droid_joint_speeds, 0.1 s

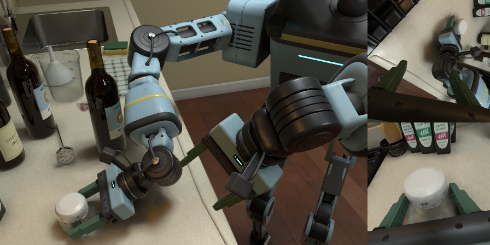R joints -58 147 61 81 30 -78 -67, 715 -364 19, 67 -62 -41, -68 -73 -1, 74. L joints 136 -4 -106 42 -41 67 30, 628 -115 176, 5 -57 -82, -19 -81 55, 78. Torso joints 402. Camera 957 38 574, -69 -40 -61, -50 87 0

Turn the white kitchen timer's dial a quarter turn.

[0.00, 0.00, 0.00, 0.00, 0.00, 0.00, 0.00, 0.35, 0.00, 0.00, 0.00, 0.00, 0.00, 0.00, 0.00, 0.29, 0.000]
